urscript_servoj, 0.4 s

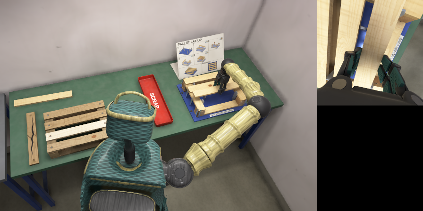R joints 115 48 42 75 -66 -69 -100, 856 -514 157, -1 -1 -100, -91 -42 1, 54. Torso joints 723. Base. Camera -395 -92 1568, 59 0 -81, 10 -99 7
servoj([2.0053, 0.8426, 0.7417, 1.3013, -1.1443, -1.2097, -1.7426])
rq_move(131)
set_torso([0.723])
set_base([0.000, 0.000, 0.0000])

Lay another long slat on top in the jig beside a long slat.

servoj([1.9918, 0.8398, 0.7384, 1.2941, -1.1427, -1.1965, -1.7474])
rq_move(160)
set_base([0.000, 0.000, 0.0003])
